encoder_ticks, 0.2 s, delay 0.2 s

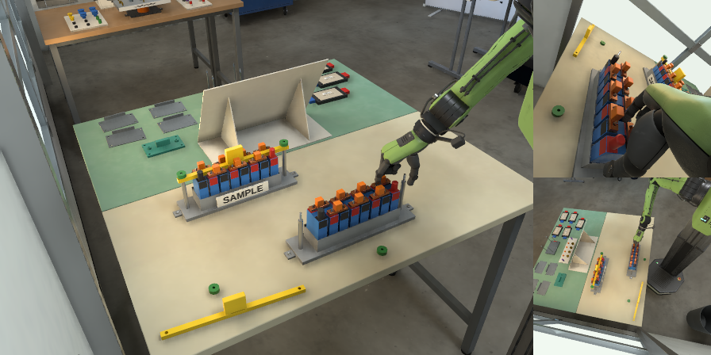R joints -55 59 116 -21 51, 240 -350 134, 1 -2 -100, 99 16 1, 44, tips 15 7 124, 15 87 125, 7 44 74, -10 40 66. Torso joints 921. Base. Camera 439 625 879, 10 -79 -60, -99 -10 -4
1419,2717,3367,1812,2623,44,15,7,124,15,87,125,7,44,74,-10,40,66,921,0,0,2048

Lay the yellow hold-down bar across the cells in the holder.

1394,2820,3478,1654,2716,43,15,6,125,15,88,125,6,44,73,-10,40,66,921,0,0,2048
